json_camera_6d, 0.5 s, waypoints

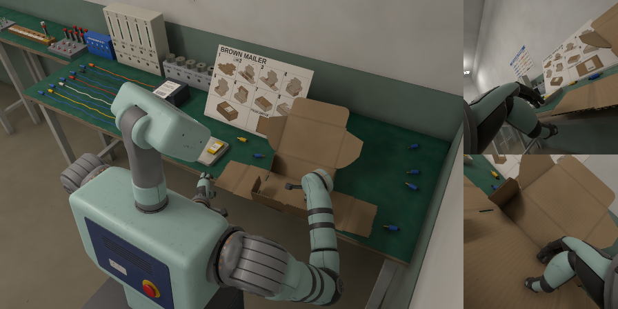R 260 133 1311, -6 67 74, 36 -68 64, 39, tips 13 14 104, 18 66 105, 3 66 105. L -69 109 1360, 29 2 96, 24 97 -9, 43, tips 12 -11 105, 17 -67 105, 4 -67 105. Base. Camera 1037, -5 -72 -70
{"right": {"position": [0.260, 0.133, 1.311], "rotation": [-0.930, -0.308, 0.200, 0.362, -0.679, 0.638], "gripper": 0.039, "thumb": [0.013, 0.014, 0.104], "index": [0.018, 0.066, 0.105], "middle": [0.003, 0.066, 0.105]}, "left": {"position": [-0.069, 0.109, 1.360], "rotation": [0.927, -0.255, -0.275, 0.240, 0.967, -0.090], "gripper": 0.043, "thumb": [0.012, -0.011, 0.105], "index": [0.017, -0.067, 0.105], "middle": [0.004, -0.067, 0.105]}, "base": [0.000, 0.000, 0.000]}

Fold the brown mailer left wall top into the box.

{"right": {"position": [0.260, 0.141, 1.319], "rotation": [-0.929, -0.314, 0.194, 0.361, -0.667, 0.651], "gripper": 0.051, "thumb": [0.014, 0.008, 0.105], "index": [0.018, 0.065, 0.105], "middle": [0.003, 0.078, 0.108]}, "left": {"position": [-0.068, 0.114, 1.368], "rotation": [0.927, -0.260, -0.271, 0.244, 0.966, -0.090], "gripper": 0.043, "thumb": [0.013, -0.012, 0.104], "index": [0.017, -0.067, 0.105], "middle": [0.004, -0.067, 0.105]}, "base": [0.000, 0.000, 0.000]}
